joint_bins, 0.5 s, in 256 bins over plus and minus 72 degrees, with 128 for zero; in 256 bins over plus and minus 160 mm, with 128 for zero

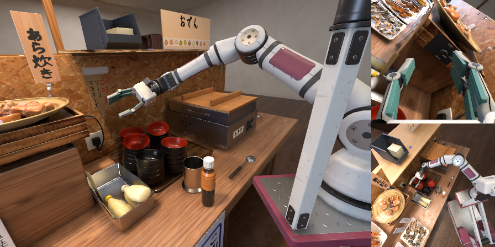R joints -29 56 38 71 55 55 23, 586 674 1051, -59 77 -26, 45 57 68, 62. Torso joints 353. Camera -31 438 1219, 93 -2 -37, -4 -100 -4

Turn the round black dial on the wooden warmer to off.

121 140 129 111 129 130 129 131 128
